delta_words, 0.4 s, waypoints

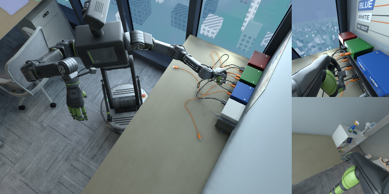R -372 1001 455, 0 100 0, 9 0 -100, 96, tips 15 -12 123, 21 106 124, 4 106 125, -13 107 122, -28 104 102. L 400 1369 774, 41 87 -26, -54 1 -84, 8, tips 16 -30 108, 18 -59 111, 7 -45 62, -10 -43 56, -22 -42 51. Base. Camera 1526, -7 89 44, 100 8 0

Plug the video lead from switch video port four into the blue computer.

R right 0 L right 23 down 5 near 12 ccw 2 tipleft 1 close 8t501483490i505523484m500501501r500501500l500500500 B500500500
